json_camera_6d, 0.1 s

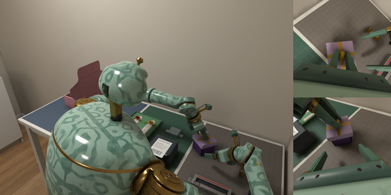R 330 260 995, -28 21 94, 93 -16 32, 100. L 295 191 1063, 52 74 43, 5 48 -88, 21. Base. Camera 779, 1 -87 -49
{"right": {"position": [0.330, 0.260, 0.995], "rotation": [-0.219, -0.964, 0.147, 0.934, -0.163, 0.319], "gripper": 0.100}, "left": {"position": [0.295, 0.191, 1.063], "rotation": [0.852, -0.478, -0.215, 0.046, 0.476, -0.878], "gripper": 0.021}, "base": [0.000, 0.000, 0.000]}

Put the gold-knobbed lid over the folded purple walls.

{"right": {"position": [0.333, 0.258, 0.984], "rotation": [-0.227, -0.956, 0.183, 0.933, -0.160, 0.321], "gripper": 0.100}, "left": {"position": [0.295, 0.193, 1.065], "rotation": [0.854, -0.476, -0.212, 0.046, 0.475, -0.879], "gripper": 0.018}, "base": [0.000, 0.000, 0.000]}
